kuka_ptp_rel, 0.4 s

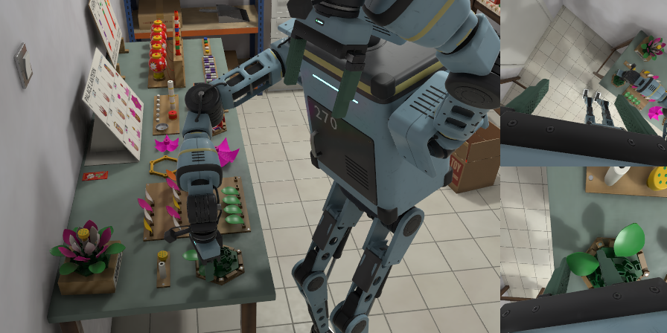R joints 88 8 -107 70 -99 65 -106, 491 -19 44, 2 2 -100, -14 -99 -3, 44. L joints -17 146 69 59 120 -115 26, 446 318 710, 21 0 -98, 0 -100 0, 110. Torso joints 493. Base. Camera 897 868 1084, -42 -69 -59, -85 52 0

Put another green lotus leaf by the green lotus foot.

R: PTP_REL {A1 -0.52, A2 -0.24, A3 -0.14, A4 -0.67, A5 -0.23, A6 -0.44, A7 -0.25}
R: GRIP(59.0)
